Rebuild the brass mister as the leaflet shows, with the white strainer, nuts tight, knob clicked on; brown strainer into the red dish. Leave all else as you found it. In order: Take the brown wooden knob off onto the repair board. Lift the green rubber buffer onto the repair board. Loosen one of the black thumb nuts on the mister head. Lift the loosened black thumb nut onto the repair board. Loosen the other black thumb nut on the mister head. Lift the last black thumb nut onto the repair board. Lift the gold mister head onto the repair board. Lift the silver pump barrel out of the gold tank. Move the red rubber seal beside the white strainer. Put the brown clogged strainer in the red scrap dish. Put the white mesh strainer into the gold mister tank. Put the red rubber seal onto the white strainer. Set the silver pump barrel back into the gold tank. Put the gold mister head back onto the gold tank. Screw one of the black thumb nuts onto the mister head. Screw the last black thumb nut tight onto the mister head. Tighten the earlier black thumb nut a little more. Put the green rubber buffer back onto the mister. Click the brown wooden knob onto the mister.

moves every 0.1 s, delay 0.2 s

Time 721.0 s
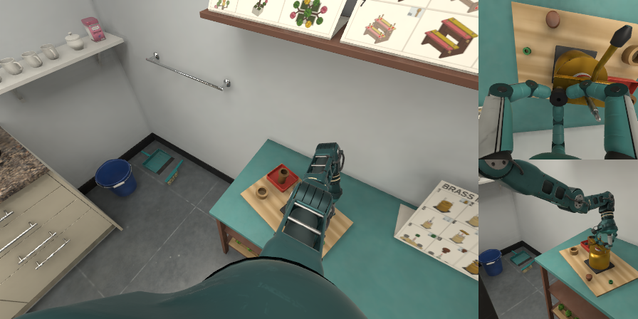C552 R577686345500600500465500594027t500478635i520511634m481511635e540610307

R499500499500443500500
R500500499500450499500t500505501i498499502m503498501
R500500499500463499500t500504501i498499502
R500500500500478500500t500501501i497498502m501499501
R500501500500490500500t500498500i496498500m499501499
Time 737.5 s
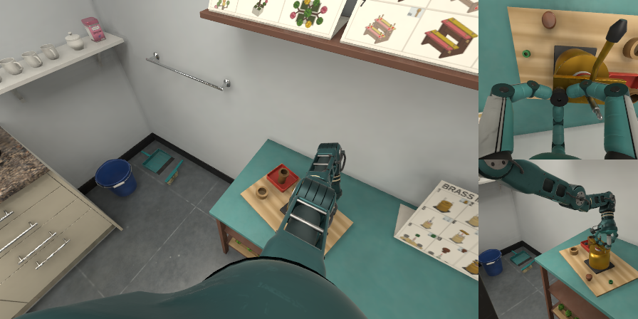C552 R577686345500600500477500597028t500479635i520512635m481511635e541608309

R499495499500464500500t500498501i501500501m499501501
R499490499500474500500
R499483501499486500500
R496472506500484499500
R492465511500474500500
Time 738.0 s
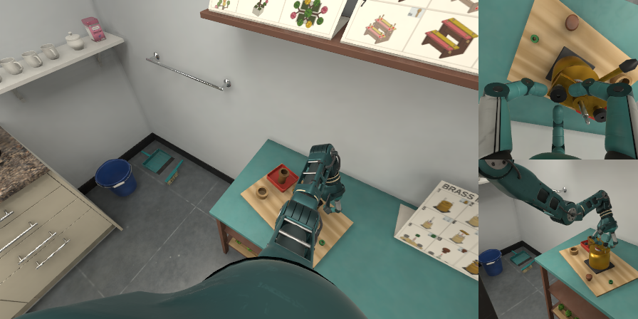C552 R578683345500600500432499574038t500472636i523514636m477513636e534622300

R488471513500464500500
R486482515500459500500
R484493517500454500500
R485498518500451500500
R485501519500450500500
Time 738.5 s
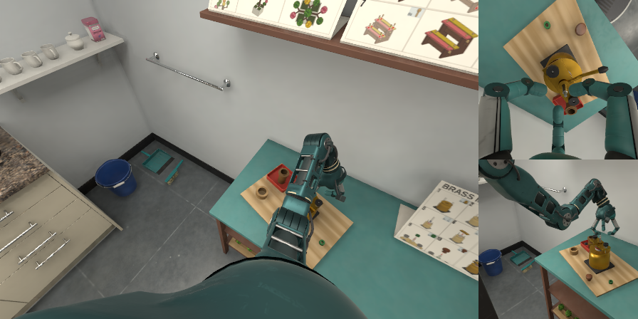C552 R573669351500600500405500532038t500472636i524514636m477514636e529626298

R485502518500450500500
R485510517501454500500
R487522515501460500500
R491526510501471501500
R495523505500482501500
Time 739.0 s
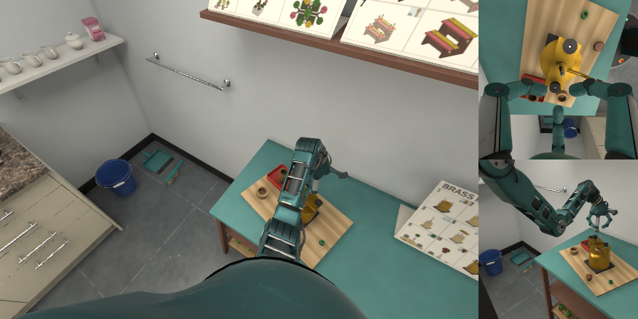C552 R565670360500600499415500447038t500472636i524514636m477514636e525631293

R498515502500492501500
R499508501
R500503500501500500500
hold
hold
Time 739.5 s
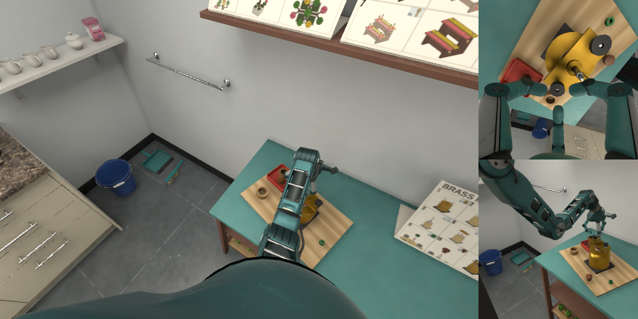C552 R562680363500600499435499424038t500472636i524514636m477514636e524633291

R500505500
R500511501
R500514501
R500512501t500504500i498499500m502499500
R500508500t500509500i493496500m507496500
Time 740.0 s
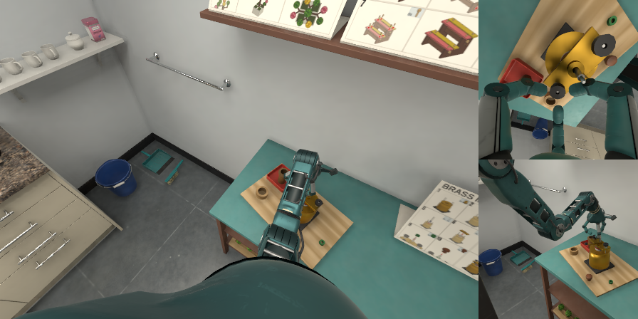C552 R562682364500600500435500424038t500472636i524514636m477514636e524633290

R500504500t500503499i497498499m503498499
R500502499t500509495i487493492m512493492
Rt500502500i497498500m503498500
R501500500t500498501i500500501m500500501
Rt500507496i488493493m512493493
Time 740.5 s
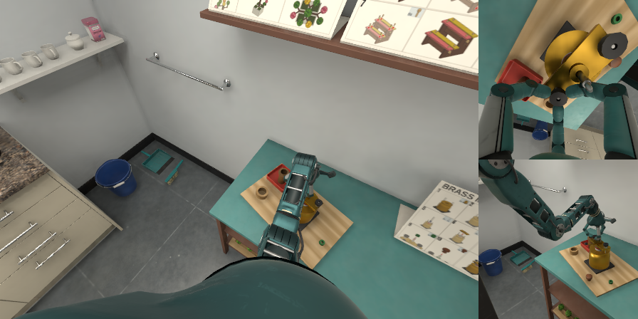C552 R562686364500600500435500424025t500479635i518510635m482510635e524633290

Rt500516488i477487480m523487480
Rt500520485i474485474m527484474
hold
Rt500519486i474485475
R501500501500505500500t500518486i475486476m526485475
R501500501500515500500t500517487i476486477m525485476
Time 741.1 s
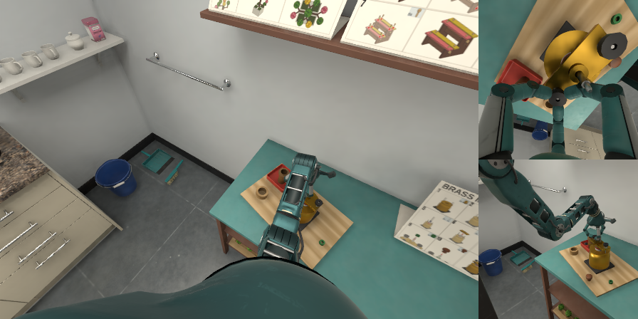C552 R562686364500600500435500424023t500480635i516510635m482510635e524633290

R500500500500531500500m525486477
R500500500500548500500t500516488i477487478m524486478
R500500501499558500500i477487479
R500500501499561500500m524486479
R501500501500554499500t500516489
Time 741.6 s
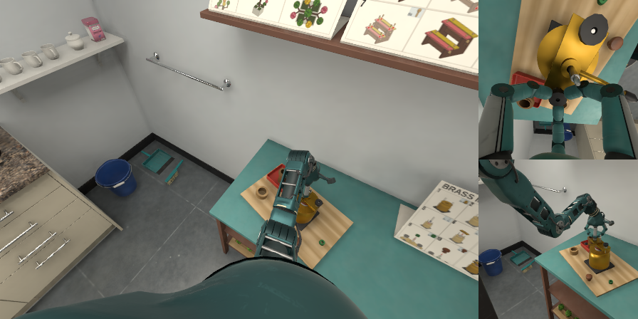C552 R562686364500600500410500456023t500480635i516509635m482510635e523631294

R501500500500541499500
R501499500500526500500
Rt500515489i478487480m523486479
R501499500500504500500
hold
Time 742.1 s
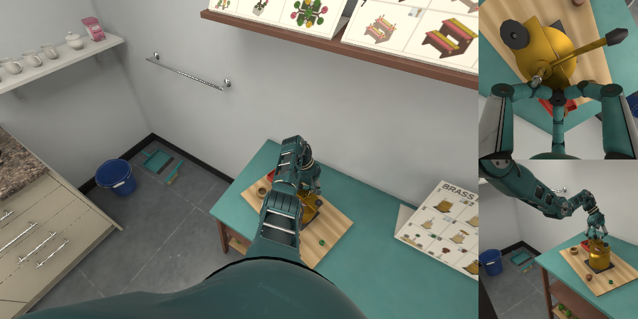C552 R562686364500600500406500535023t500480635i516509635m482510635e525618308

hold
Rt500508495i488493491m513492491
Rt500501500i499500500m501500500
R501500500t500499500i501500500m499500500
R501500500500499501500t500498500i501501500m499501500
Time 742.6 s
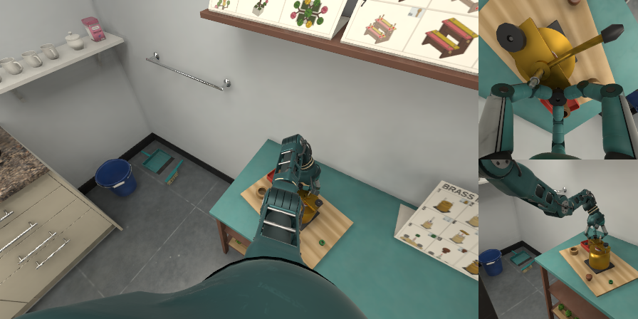C552 R562686364501600500407500537023t500480635i516509635m482510635e525617308

R501500500500490501500t500497500i501501500m499501500
R500501501500478500500m499501500
R499501500500461500500i501500499
R499500500500447501500
R500500499500441500500
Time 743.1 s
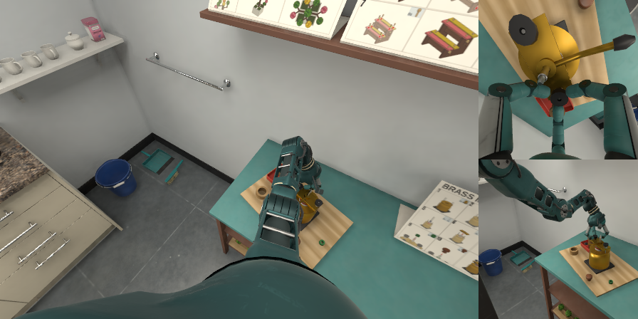C552 R562686364500600500401500517029t500477635i519511636m480512636e524620306

R501500499501442500500t500503501i499499501m502499500
R501500499501453500500t500505501i497498501m504498500
R501500500501468500500m504498501
R500501500500483500500t500499500i496498500m499500500
R500501500500496500500t500507495i489494493m511493492
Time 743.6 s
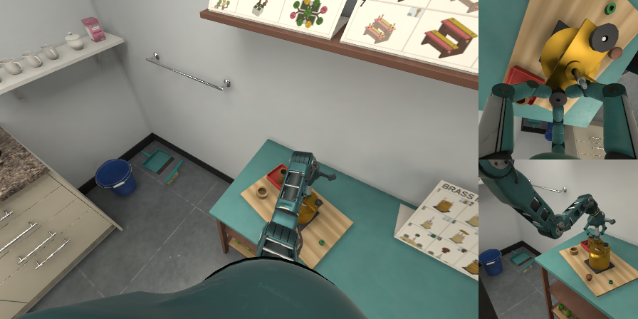C552 R562686364500600500428500431025t500480636i518510636m481511637e524632292

R500501500500510500500t500515489i480489483m521488482
R500500500500522500500
R499499500500539500500t500514491
R499499500500553500500t500515490i481489484m522487483
R499499501500561500500t500516489i479488482m524486481
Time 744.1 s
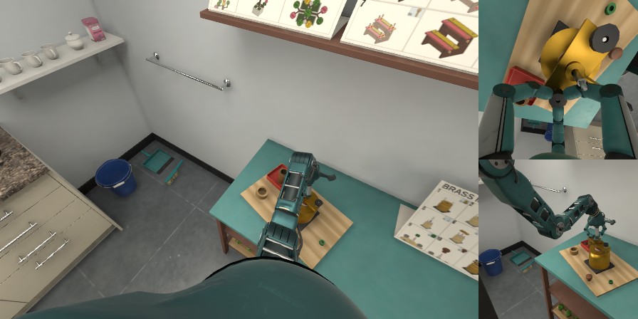C552 R562686364500600499420499440021t500482634i515509635m482510635e524632292

R500498501500560499500i479488481
R500498501500548499500i479488482m522487482
R501498501499534499500i480488483m521487483
R501498500499519500500t500515490
Ri481489484m520488484
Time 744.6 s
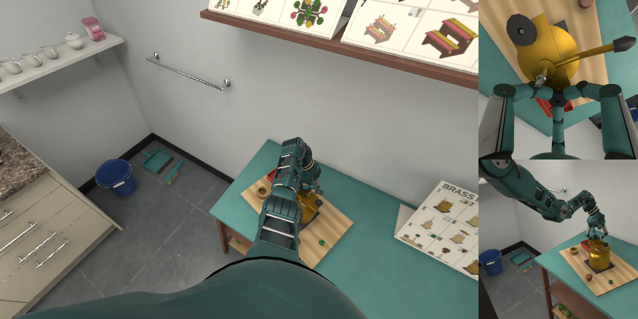C552 R562686364500600500404500528020t500482635i515509634m483510635e524621305

Rt500514490
Rt500514491i481489485m519488485
Rt500511493i485492489m515491489
Rt500504498i494497497m506496497
Rt500499500i499500500m501500500
R500499500i500500499m499500500
R500500500500499500500t500498499i500500499m499500499
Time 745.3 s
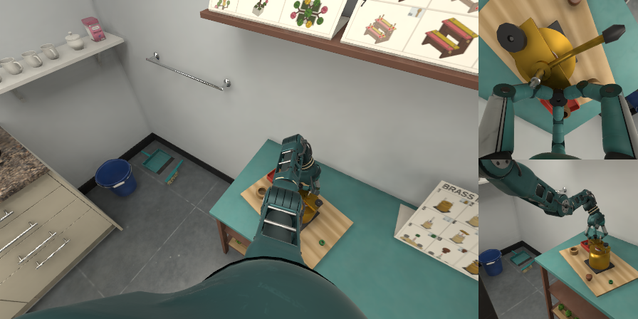C552 R562686364500600500407500537021t500482635i516509635m483510635e525617309

R500500500500490500500t500498499i501500499m499501499
R500500500500478500500t500497499i501501499m499501499
R500500500500462501500t500498500
R500501499500448501500
R500500499500441500500
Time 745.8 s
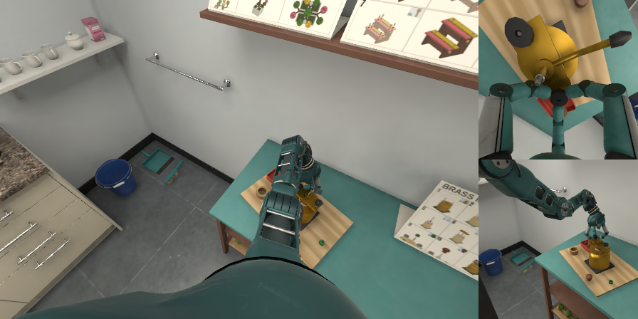C552 R562686364500600500403500523028t500478635i519511636m481511635e524620306

R500500499501441500500t500502502i499499501m501500502
R501500500501453500500t500504502i497498502m503498502
R501500500501467500500t500505501i497498501m503498501
R500500500500483500500t500502500i499499500m501500500
R500501500500496500500t500507495i489494492m512493492
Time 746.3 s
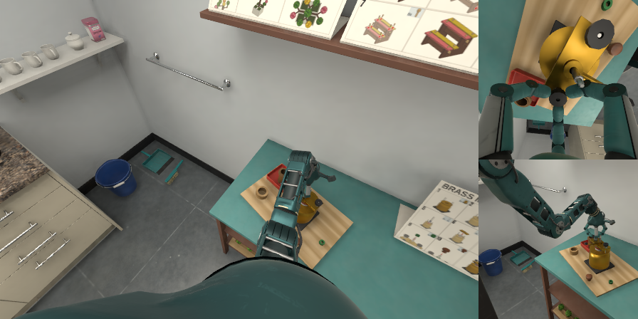C552 R562686364500600500424500435026t500479636i518511636m481511637e524632292

R499501499500510500500t500515488i479488481m522487481
R499500499500522500500t500517487i477487479m523487479
R499500500500539500500t500515489i479488482m521488482
R499499500500554500500t500513491i480489484m521488484
R499499500500561500500t500515490i479488483m521488483
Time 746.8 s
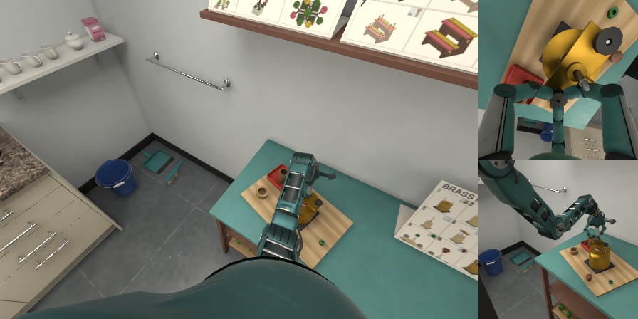C552 R562686364500600499425500434021t500482635i516509635m483510635e523632291

R499499500500560500500i480488483
R500498500500549499500t500514490m521488484
R500498500499535499500i480489484m520488484
R500498501499520500500
R499498501t500511492i481489485m521488484
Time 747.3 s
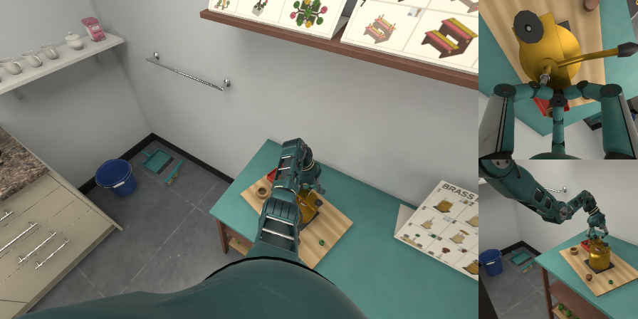C552 R562686364500600500402500522021t500483635i516509635m482510635e524621305

Ri482490486m520489485
Rt500510493m519489486
R500498501t500508494i486493490m515492490
Rt500503498i495497497m506497497
Rt500500499i499500500m500500501
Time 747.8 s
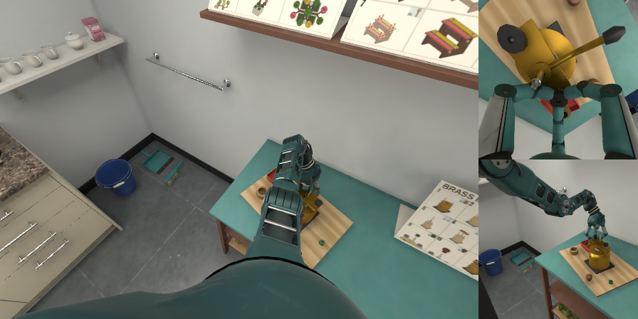C552 R562686363500600500407500538021t500483635i516509635m482510635e525617309

R500499501t500500499i501500500m499501500
R500500500500499500500t500499499m499501499
R500500500500490500500t500499499i501500499m498501499
R500500500500478500500t500498500i501501499m498501500
R499500500500461500500t500498500
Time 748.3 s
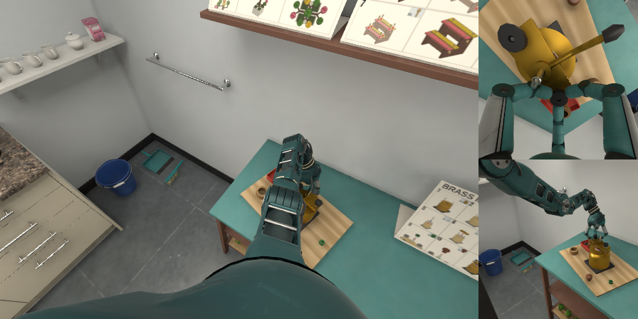C552 R562686364500600500407500537025t500480635i518511636m481511636e525616309

R499501499500447500500t500498500m501500500
R500501499500441500500t500499500
R501500499501442500500t500502502i499499501m502499501
R501499499501453500500t500499502i497498501m503498501
R501500500501467500500m504498501
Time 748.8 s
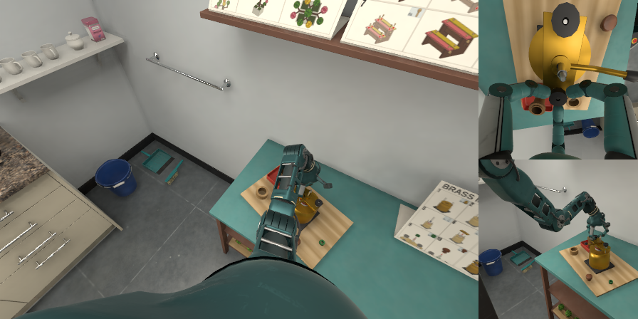C552 R562686364500600499406499466029t500478635i519511635m480512636e523629297

R500501500500483500500i496498500m501500500
R500501500500496500500t500510495i489494493m511493492
R501501500500510500500t500519488i479488481m522487481
R501500500500522500500t500523483i473484472m528484472
R500500500500539501500t500518487i477487478m524486478
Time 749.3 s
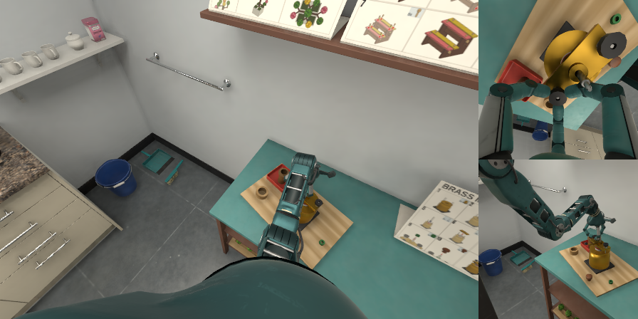C552 R562686364500600500434500424024t500479636i517510636m483510636e524633291

R500499500500553500500t500514491i481489484m520489484
R500498500500560500500t500513492i482490486m519489486
R500498500500560499500t500514491i480489484m520488484
R501498501500549499500t500516489i480489483m523487482
R501498500499534499500t500515489i480489483m522488482
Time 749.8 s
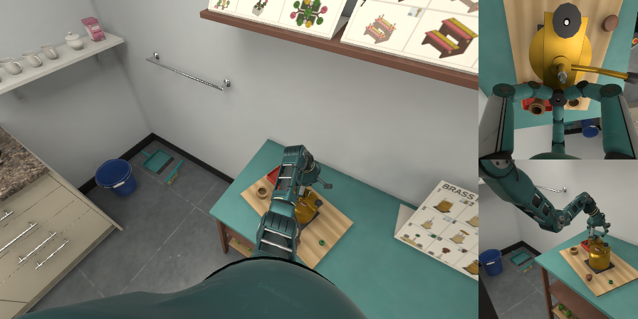C552 R562686364499600500401499486021t500481635i515509635m483510635e523627299

R501498500499519500500t500514490i481489484m520489484
Ri482490485
hold
Rt500513491i483491486m520489485
Rt500510493i487493490m516491489
